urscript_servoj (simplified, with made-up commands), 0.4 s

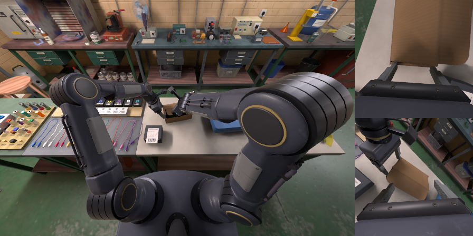R joints -62 32 -37 114 -47 11 17, 502 -13 187, 65 15 -74, 64 -64 43, 108. L joints 1 45 9 87 -8 43 -67, 549 99 69, 9 -36 -93, -97 -23 0, 88. Torso joints 372. Base. Head 0 54. Camera 43 0 690, 59 0 -81, 0 -100 0
right: servoj([-1.0747, 0.5670, -0.6536, 1.9891, -0.8151, 0.1977, 0.3033])
right: rq_move(5)
left: servoj([0.0256, 0.7931, 0.1513, 1.5171, -0.1425, 0.7534, -1.1774])
left: rq_move(52)
set_torso([0.372])
set_base([0.000, 0.000, 0.0000])
set_head([0.0013, 0.9426])

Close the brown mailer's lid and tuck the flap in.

right: servoj([-1.2562, 0.6645, -0.8883, 2.0608, -0.8522, 0.0151, 0.4228])
left: servoj([0.0110, 0.8200, 0.1243, 1.5311, -0.1634, 0.7241, -1.1554])
set_torso([0.371])
set_base([0.000, 0.000, 0.0001])
set_head([-0.0011, 0.9435])
